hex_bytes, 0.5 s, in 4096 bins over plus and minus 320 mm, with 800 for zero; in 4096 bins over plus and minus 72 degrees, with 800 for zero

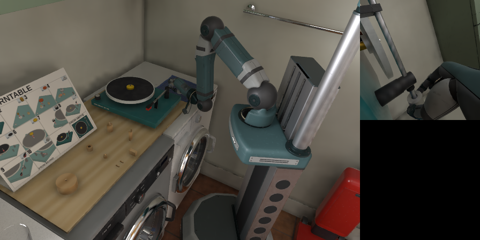R 23 720 1245, -45 48 75, -54 -82 20, 13, tips 15 27 124, 15 66 125, 7 45 62. Base. Camera 1678, 6 60 80, 100 -9 0

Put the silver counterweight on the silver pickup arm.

8638067C97F48217ECFFF800800800800800800800800800800800800
